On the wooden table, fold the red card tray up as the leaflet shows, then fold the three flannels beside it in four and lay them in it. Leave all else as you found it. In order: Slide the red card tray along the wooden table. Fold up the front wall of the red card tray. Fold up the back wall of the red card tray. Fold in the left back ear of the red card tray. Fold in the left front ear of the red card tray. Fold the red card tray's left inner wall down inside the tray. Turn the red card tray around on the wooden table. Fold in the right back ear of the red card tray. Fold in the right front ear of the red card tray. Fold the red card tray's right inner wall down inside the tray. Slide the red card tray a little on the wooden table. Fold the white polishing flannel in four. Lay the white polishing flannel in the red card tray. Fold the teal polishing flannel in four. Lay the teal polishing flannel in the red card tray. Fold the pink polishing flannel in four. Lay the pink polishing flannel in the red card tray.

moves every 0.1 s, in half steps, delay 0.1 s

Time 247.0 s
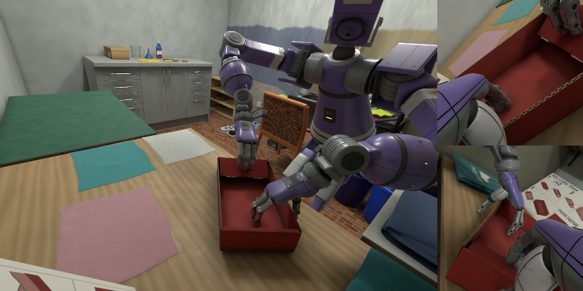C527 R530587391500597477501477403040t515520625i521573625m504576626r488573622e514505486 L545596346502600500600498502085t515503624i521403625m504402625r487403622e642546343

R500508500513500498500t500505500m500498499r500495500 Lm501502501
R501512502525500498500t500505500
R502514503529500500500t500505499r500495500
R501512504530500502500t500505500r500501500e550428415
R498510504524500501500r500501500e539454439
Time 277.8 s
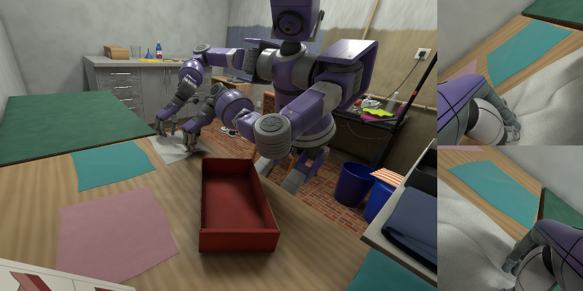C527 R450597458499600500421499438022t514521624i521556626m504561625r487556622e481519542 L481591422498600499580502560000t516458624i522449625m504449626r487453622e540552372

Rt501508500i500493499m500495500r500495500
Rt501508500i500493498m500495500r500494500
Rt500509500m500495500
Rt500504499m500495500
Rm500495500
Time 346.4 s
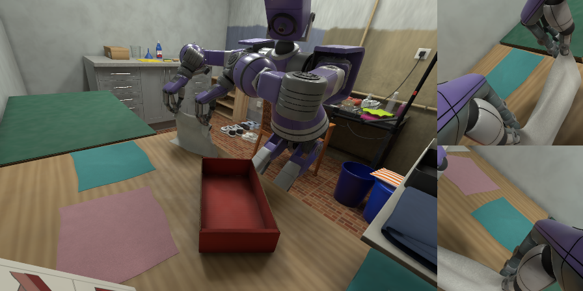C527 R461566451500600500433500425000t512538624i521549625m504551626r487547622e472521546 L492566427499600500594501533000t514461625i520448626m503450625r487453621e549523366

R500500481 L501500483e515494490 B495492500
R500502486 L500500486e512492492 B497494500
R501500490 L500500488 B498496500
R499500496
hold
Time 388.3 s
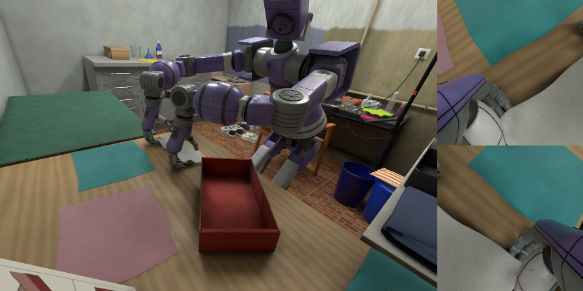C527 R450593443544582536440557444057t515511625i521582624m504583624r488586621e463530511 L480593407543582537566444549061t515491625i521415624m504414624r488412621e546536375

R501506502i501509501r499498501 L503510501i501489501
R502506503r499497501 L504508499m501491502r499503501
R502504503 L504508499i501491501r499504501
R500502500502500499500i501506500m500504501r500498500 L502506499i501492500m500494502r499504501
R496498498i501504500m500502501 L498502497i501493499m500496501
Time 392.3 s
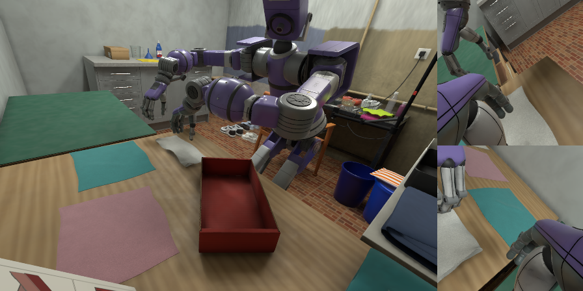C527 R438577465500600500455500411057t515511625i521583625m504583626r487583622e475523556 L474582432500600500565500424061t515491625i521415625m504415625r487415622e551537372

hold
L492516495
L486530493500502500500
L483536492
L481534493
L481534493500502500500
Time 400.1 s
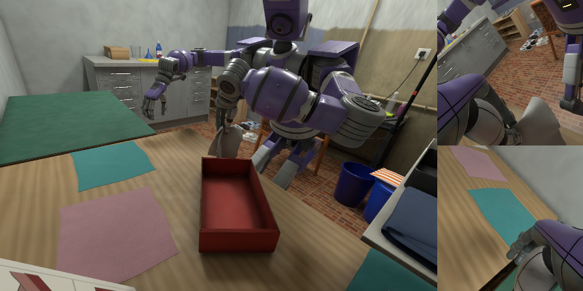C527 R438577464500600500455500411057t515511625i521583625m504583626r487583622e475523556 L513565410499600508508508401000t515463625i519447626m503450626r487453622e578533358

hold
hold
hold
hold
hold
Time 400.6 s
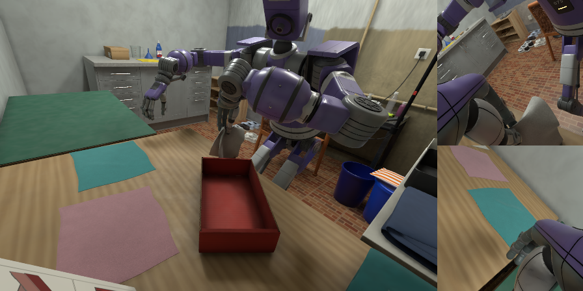C527 R438577464500600500455500411057t515511625i521583625m504583626r487583622e475523556 L513565410499600508507508401000t515463625i519447626m503450626r487453622e579533358

hold
hold
hold
hold
hold
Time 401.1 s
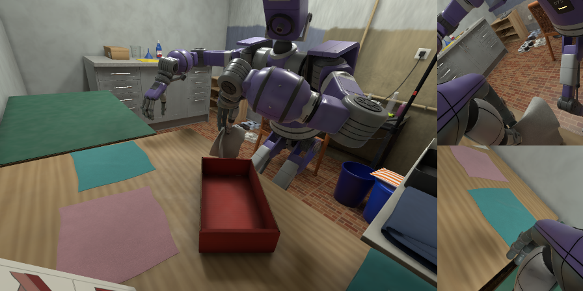C527 R438577464500600500455500411057t515511625i521583625m504583626r487583622e475523556 L513565410500600508507508401000t515463625i519447626m503450626r487453622e579533358

hold
hold
hold
hold
hold
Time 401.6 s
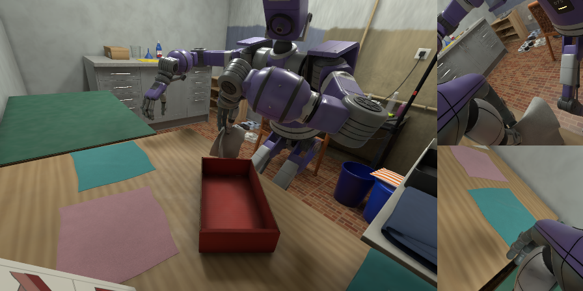C527 R438577464500600500455500411057t515511625i521583625m504583626r487583622e475523556 L513565410500600508507508401000t515463625i519447626m503450626r487453622e579533358

hold
hold
L499512496504502499500
L499522491507500500500
L498526487507500500500
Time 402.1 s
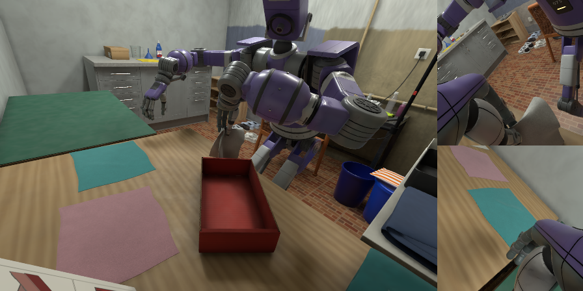C527 R438577465500600500455500411057t515511625i521583625m504583626r487583622e475523556 L513567409500599510506510401000t515463625i519447626m503450626r487453622e579534358

L499524484506500501500
L501518473506500501500
L502512458507500500500
L502510451507500500500e515496497
L503508450506500501500
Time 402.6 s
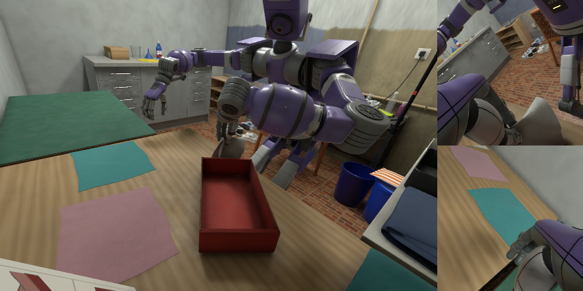C527 R438577464500600500455500411057t515511625i521583625m504583626r487583622e475523556 L513572402499599517506517402000t515463625i519447626m503450626r487453622e582537359

L503508450506500501500
L503510453507500500500
L503510453507500500500
L503510453504500499500
L503514457504500499500
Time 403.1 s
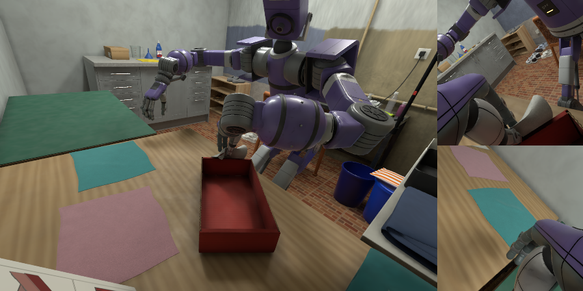C527 R438577464500600500455500411057t515511625i521583625m504583626r487583622e475523556 L514575388498597524506524403000t515463625i519447626m503450626r487453622e585537358

L502518463504500499500
L501520466504500499500
L501518466503500501500
L501518466503500501500
L501520466503500501500
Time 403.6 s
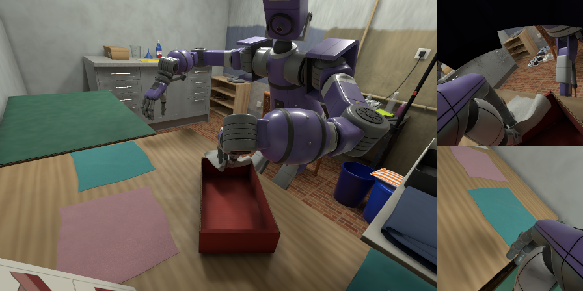C527 R438577464500600500455500411057t515511625i521583625m504583626r487583622e475523556 L515579378498596528506528404000t515463625i519447626m503450626r487453622e583539359

L501520466504500499500
L501520466504500499500
L500518471
L501516476500500500500
L502516477503500501500
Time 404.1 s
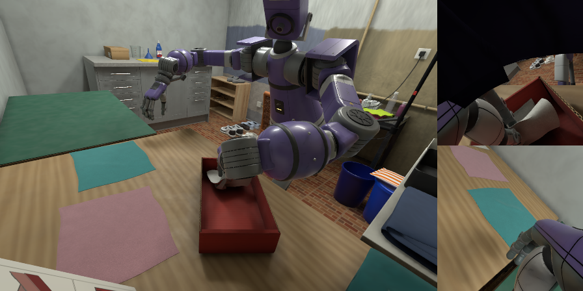C527 R438577464500600500455500411057t515511625i521583625m504583626r487583622e475523556 L515585370498595531506531405000t515463625i519447626m503449626r487453622e579541360

L502516477
L502516477
L501516476500500500500
L500516478502500499500
L500516478502500499500
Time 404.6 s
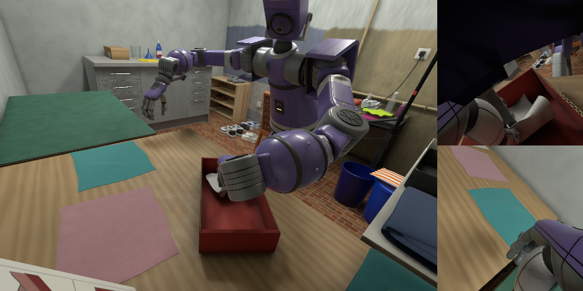C527 R438577464500600500455500411057t515511625i521583625m504583626r487583622e475523556 L515589363498594533506534406000t515463625i519447626m503449626r487453622e575542362

L500514478
L501510480
L501510483
L501512483
L500512481
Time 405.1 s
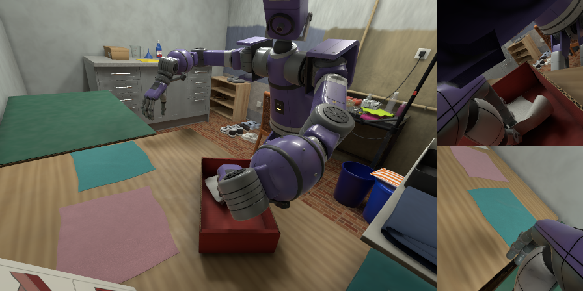C527 R438577464500600500455500411057t515511625i521583625m504583626r487583622e475523556 L516592358498594534506534406000t515463625i519447626m503449626r487453622e568541364

L500510481
L501506490
hold
L502500499
L502500499500500500500
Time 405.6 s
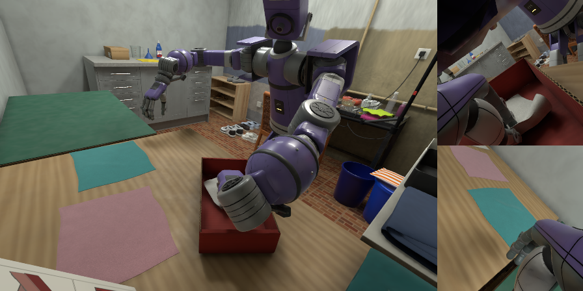C527 R438577464500600500455500411057t515511625i521583625m504583626r487583622e475523556 L516594355498594534506534406000t515463625i519447626m503449626r487453622e561540367

L500500500
Lr500499500
Lt501488495i501504498m501499498r499491501
Lt500509499i502485501m501487500r498476502
Lt500524499i502469500m500467501r499470501
Lt499529500i500473500m500472500r500474499
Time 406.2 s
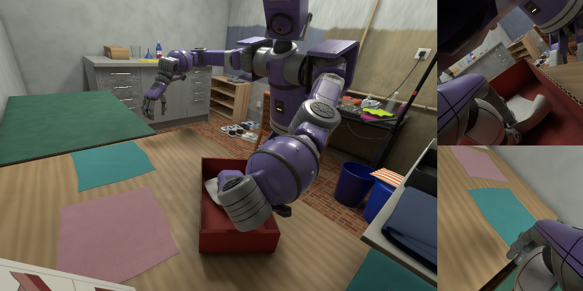C527 R438577464500600500455500411057t515511625i521583625m504583626r487583622e475523556 L516594355498594534506534406002t516462624i520445626m504446626r486445623e561540367

Lt499520500m500482499r502486498
Lm500495498r502493498
Lt500507500i500499499
Lt500507500
Lt500508500r500499500
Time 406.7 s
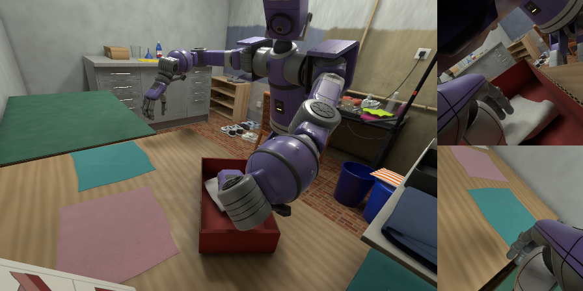C527 R438577465500600500455500411057t515511625i521583625m504583626r487583622e475523556 L516594355498594534506534406052t515485624i521418625m504418625r488418621e561540367

hold
Lt499508500
Lt499508500
Lt499508500
Lt499508500
Lt499508500
L502502499t499509500
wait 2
Lt499507501
Lt500506501
hold
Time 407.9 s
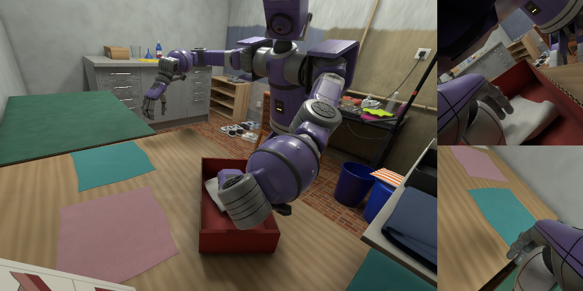C527 R438577465500600500455500411057t515511625i521583625m504583626r487583622e475523556 L516593355498594534506534406057t515490624i521418625m504418625r488417621e561540367

L502504499
hold
Lt499506499
L500504500
Lt499505499
L500502500
L502500499
L502496499498500501500t500503500
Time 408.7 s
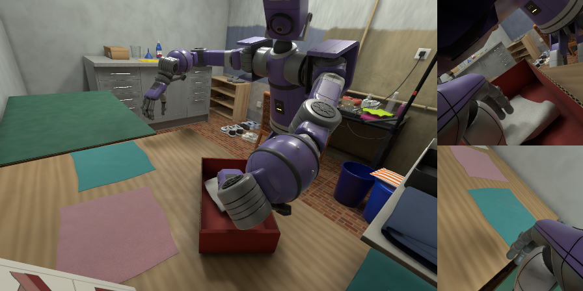C527 R438577465500600500455500411057t515511625i521583625m504583626r487583622e475523556 L516593355498594534506534406058t515491624i521418625m504418625r488417621e561540367

L501490502497500499500
L501486502497500499500t500497500
L498486501496500501500t500496500
L500486500496500501500t500495500
L501482502496500501500e525488486
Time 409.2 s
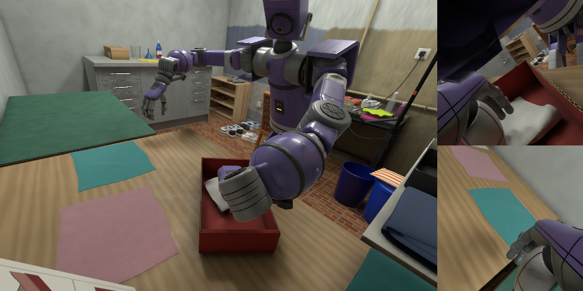C527 R438577464500600500455500411057t515511625i521583625m504583626r487583622e476523556 L516591355498595531506531405058t515492624i521418625m504418625r488417621e566539364

L500468507492494498500
L502454513489488498500
L502448518487486499500
L502448518487486499500
L501448516487486499500
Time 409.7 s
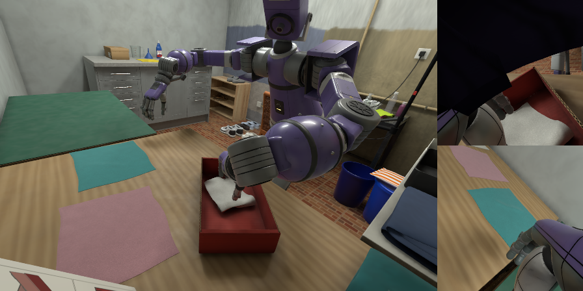C527 R438577464500600500455500411057t515511625i521583625m504583626r487583622e475523556 L516581357498598522513522403056t515489624i521418625m504418625r488417621e578535359

L500450519489484498500
L491460530492478498500
L485474539494476499500
L489488527497484499500
L497498509
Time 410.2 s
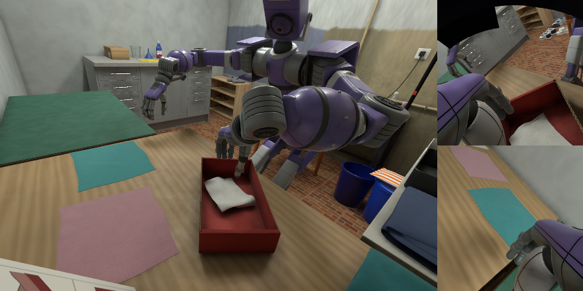C527 R438577465500600500455500411057t515511625i521583625m504583626r487583622e475523556 L514569364497599511531511406056t515489624i521418625m504418625r488417621e588531356

hold
hold
hold
B506500500
B513500500
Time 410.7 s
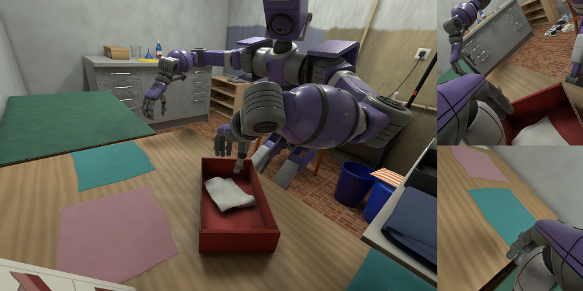C527 R438577464500600500455500411057t515511625i521583625m504583626r487583622e475523556 L514569365497599511533511406056t515489624i521418625m504418625r488417621e589531356

B514500500
hold
hold
hold
hold
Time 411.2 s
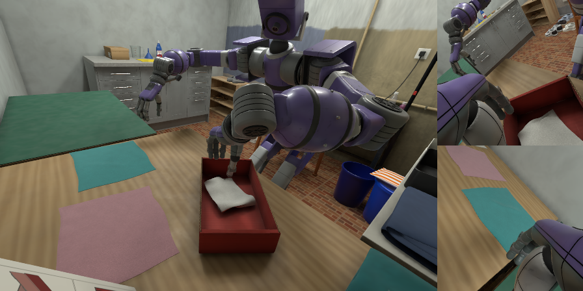C527 R434578462500600500455500411057t515511625i521583625m504583626r487583622e472523553 L510569362497599511533511406056t515489624i521418625m504418625r488417621e585531354

hold
hold
hold
R492500488500502500500 L484496505499488498500
R483502478500506500500 L469496511496474498500
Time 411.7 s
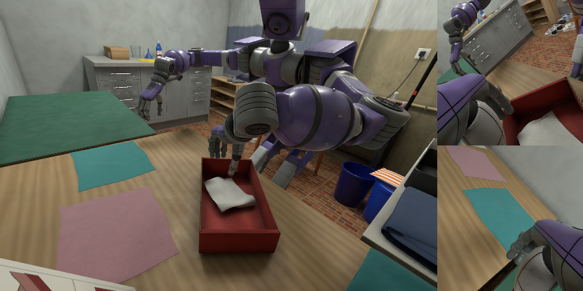C527 R435577462500600500455500411057t515511625i521583625m504583626r487583622e472523553 L510569363497599511533511406056t515489624i521418625m504418625r488417621e586531354

R480502473500508500500 L463496512496470498500
R480502473500508500500 L464494511496470498500
R480502473500506500500 L465494513497470499500
R481502474498506501500 L465494513497472499500
R480502473498508501500 L464494511498470497500
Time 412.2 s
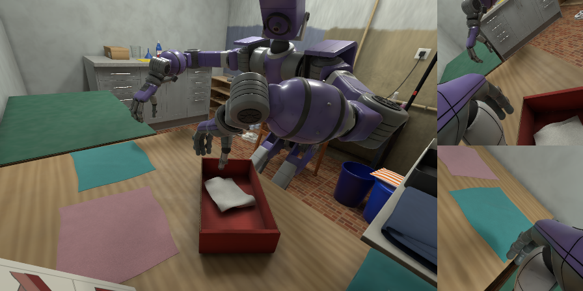C527 R430578455500600501449501414057t515511625i521583625m504583626r487583622e468524546 L501568366497600507557507418056t515489624i521418625m504418625r488417621e585531354

R481502474501508502500 L464494511498470497500
R481502474501506502500 L463496512496472498500
R480502473500506500500 L464496511496472498500e486488500
R480502473500508500500 L465494513497470499500
R481502474498508501500 L464494511497470499500
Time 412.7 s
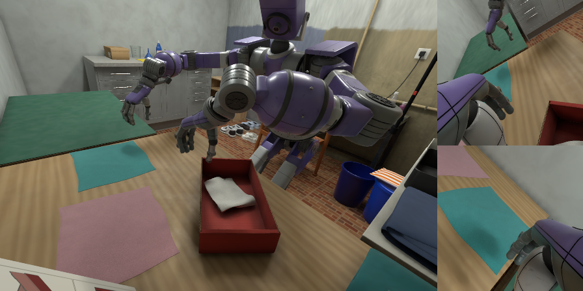C527 R424578448500600500444500417057t515511625i521583625m504583626r487583622e464526538 L491566369499600503578503437056t515489624i521418625m504418625r488417621e581529354

R481502474498506501500 L465494513496472498500
R480502473500506500500 L463496512496470498500
R480500473500506500500 L455504512497468499500
R481500472499508503500e491496468 L447514513498468501500
R481502474499508503500 L444516513500468500500
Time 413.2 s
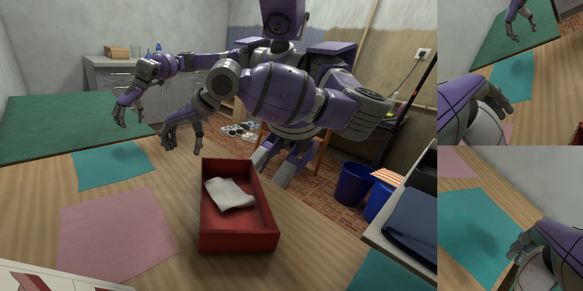C527 R419579440500600500438500421057t515511625i521583625m504583626r487583622e461528529 L480566372500600500593500462056t515489624i521418625m504418625r488417621e575528355

R481502474500506500500 L444518513500468500500
R481502474500506500500 L444518513498468501500
R480502473498508501500 L443518515498468501500
R480502473498508501500 L445518514499468503500
R480502473500506500500 L442520514499468503500e449500524
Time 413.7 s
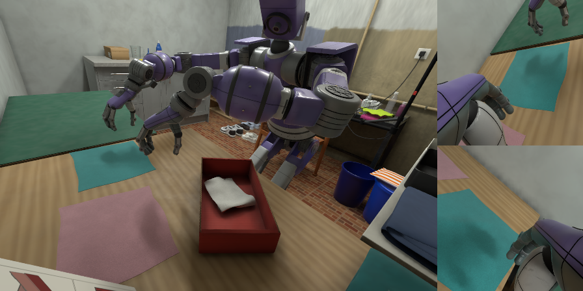C527 R413579433500600500433500426057t515511625i521583625m504583626r487583622e460528520 L465570376501600500600499492056t515489624i521418625m504418625r488417621e562529359

R481500474501506502500 L444520513500468500500
R481502474501508502500 L444518513500466500500
R481502474500508500500 L444518513498466501500
R481502472498506501500 L442520514498468501500
R483510478498506501500 L442518514500468500500
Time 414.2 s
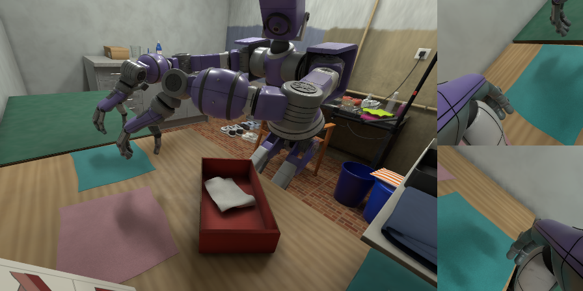C527 R408580425500600500428500431057t515511625i521583625m504583626r487583622e459528510 L449575379500600500597500523056t515489624i521418625m504418625r488417621e547530368

R487518484 L447520513500468500500
R490522485500504500500 L452528507498472501500
R489522483501506502500 L460538497498478501500
R489524483501506502500 L464540492498480501500
R490522488 L470538494500480500500
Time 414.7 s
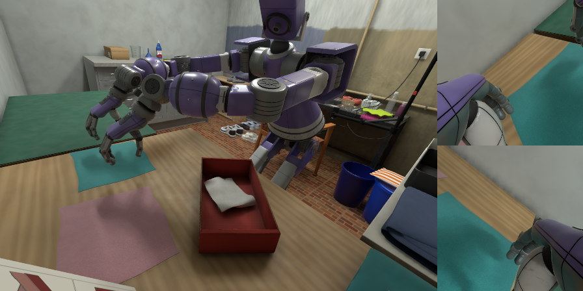C527 R404584420500600500425500434057t515511625i521583625m504583626r487583622e460531501 L435582382500600500588500548056t515489624i521418625m504418625r488417621e532532383

R493512493 L482526498500488500500
hold
hold
R502500499500502500500
R500500500
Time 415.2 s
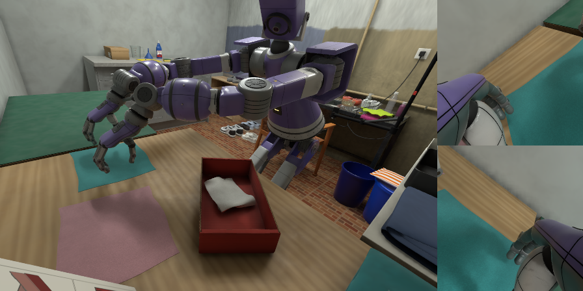C527 R403587418499600500424499435057t515511625i521583625m504583626r487583622e460532498 L431587381500600500583500556056t515489624i521418625m504418625r488417621e527533390

hold
hold
hold
R499514503 L498514501
R498528504e502506499 L498528501
R498534504 L498532501
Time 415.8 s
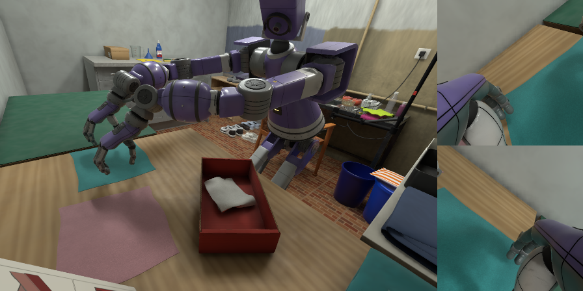C527 R403589419500600500423500436057t515511625i521583625m504583626r487583622e460532498 L431590381500600500583500556056t515489624i521418625m504418625r488417621e527534391

R498530504 L498530501
R499524503 L498524501
R500516500 L498516501
R500514500 L500514500
R500512500 L500514500
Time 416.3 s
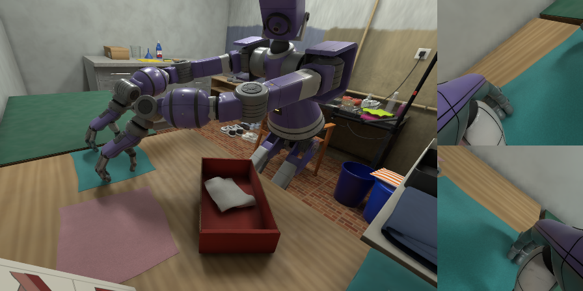C527 R402596419500600500423500436057t515511625i521583625m504583626r487583622e461535497 L430596381500600500583500556056t515489624i521418625m504418625r488417621e526537394

R500508500
L502506499
hold
Rt500501500
Rt500502500i500497500m500497500r500497500 Lt500497500i500503500m501502500r500503500
Rt500504500i500495500m500495500r500495500 Lt500495500i500505500m500504500r500505500
Ri500495500r500495500
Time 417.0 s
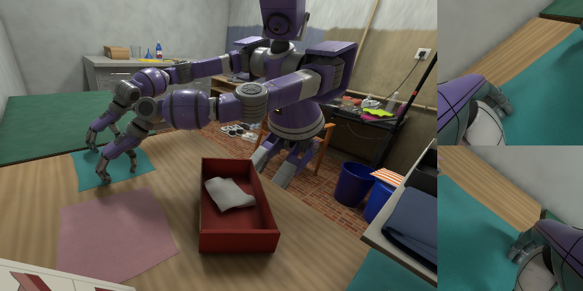C527 R402597419499600500423499436056t515511625i521582625m504582625r487582622e461536497 L430597381499600500583501556055t515488624i521418625m504418625r488418621e526537394

Rt500504500i500495500m500495500r500495500 Lt500495500i500505500m500504500r500505500
R500506500t500505500i500495500m500495500r500495500 Lt500495500i500505500m500504500r500505500
Ri500495500m500495500r500495500 Lm500504500r500505500
Rt500505500i500495500m500495500r500495500 Lt500496500i500504500m500504500r500505500
Rt500505500i500495500m500495500r500495500 Lt500495500i500504500m500504500r500505500
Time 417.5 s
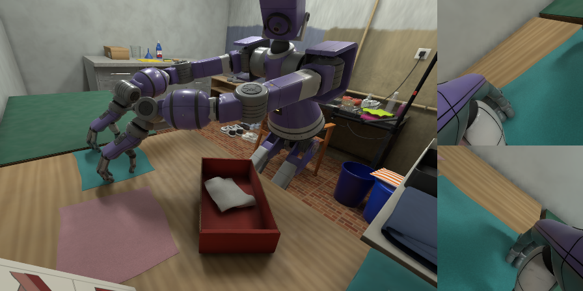C527 R402597419499600500423499436046t515514625i521575625m504575625r487574622e461536497 L430597381499600500583500556045t515485624i521426625m504424625r488426622e526537394

Rt500505500i500495500m500495500r500495500 Li500504500m500504500r500505500
Rt500505500i500495500m500495500r500495500 Lt500495500i500504500m500504500r500505500
Rt500506500i500494500m500495500r500495500 Lt500495500i500504500m500504501r500505500
Rt501506500i500494500m500495500r500495500 Li500504500m500504501r500505500
Rt501507500i500494500m500495500r500494500 Lt500495500i500504500m500504500r500505500
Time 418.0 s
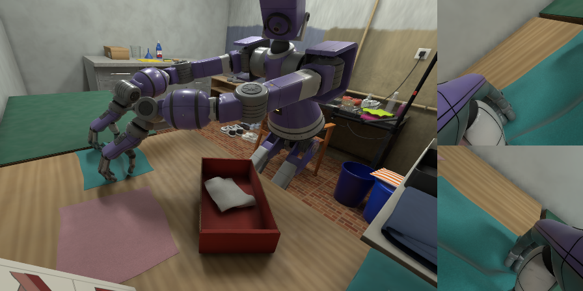C527 R402596419500600500423499436034t514518625i521567626m504568625r487567622e461536497 L431597381499600500583500556036t515481624i521431625m504430625r488433621e526537394

Rt500507500i500494500m500495500r500494500 Lt500495500i500504500m500505500r500505500
Rt500507500i500494500m500495500r500494500 Lt500495500i500504500m500505500r500505500
Rt500507500i500494500m500495500r500494500 Lt501494500i500504500m500504500r500505500
Rt500508500i500494500m500495500r500494500 Lt501494500i500505500m500505500r500505500
Rt500508499i500493499m500495500r500494500 Lt500494500i500505500m500505500r500505500
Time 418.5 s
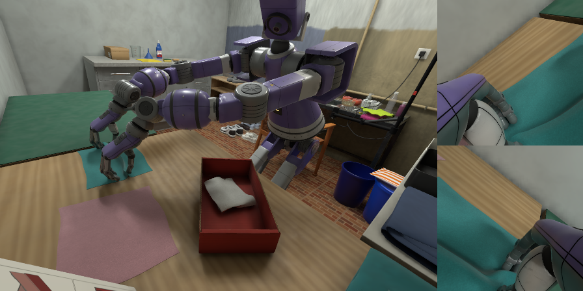C527 R402596419500600500423500436017t515526625i521558626m504559625r487557622e461536497 L431597381499600500583500556024t515476625i521437625m504437625r488442622e526537394

Rt500508499i500493499m500495500r500494500 Lt500494500i500505500m500505500r500505500
Rt501509499i500493499m500495500r500494500 Lt500493500i500505500m500505500r500505500
Rm500495500r500494500 Lt500493500i500505500m500505500r500505500
Rt500506500i500495499m500495500 Lt500492499i500505500m500505500r500505500
Rt500507500m500495500 Lt500492499i500505500m500505500r500505500
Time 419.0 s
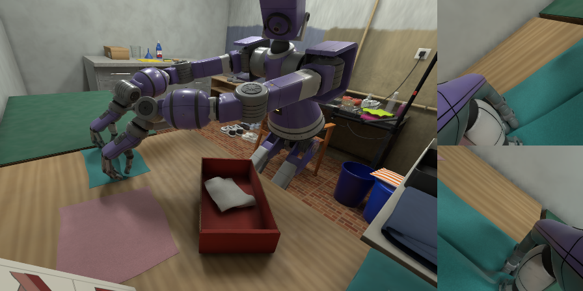C527 R402596419499600500423499436003t515534625i521550625m504553626r487549622e461536497 L431597381500600500583500556011t515470625i521444625m504444625r488448622e526537394

Rt500503499i500498499 Lt500492500i500505500m500505500
Rt501511497i499494498m500497498 Lt500497500i500506499m500505500
Rt502519494i498490496m500494497 Li500506498m500506499
Rt502524492i498488495m500493496 Lt501489497m500503498
Lt501482495i499508497m501504498
